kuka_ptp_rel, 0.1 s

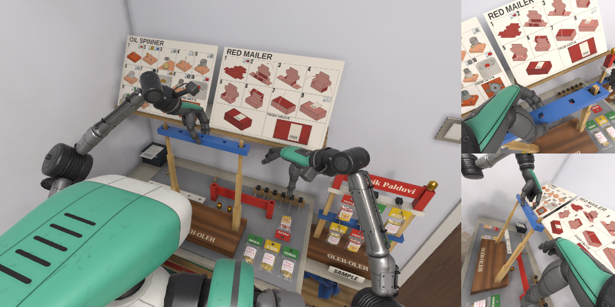R joints 28 82 29 114 118 -83 -4, 385 -297 388, 18 28 -94, 73 61 32, 96, tips 15 -12 123, 21 106 124, 4 106 125, -13 107 122, -28 104 102. L joints 117 18 -59 84 83 -94 61, 479 -56 441, -9 -31 -95, -97 24 1, 28, tips 16 -22 124, 24 -65 125, 7 -66 125, -10 -43 56, -22 -41 51. Torso joints 230. Base. Camera -146 -213 841, 80 8 -59, 12 -99 3

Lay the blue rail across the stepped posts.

R: PTP_REL {A1 0.03, A2 -0.07, A3 0.07, A4 0.00, A5 -0.02, A6 -0.10, A7 0.02}
L: PTP_REL {A1 -1.57, A2 1.52, A3 -1.20, A4 3.28, A5 -0.46, A6 1.56, A7 1.44}
L: GRIP(13.3)
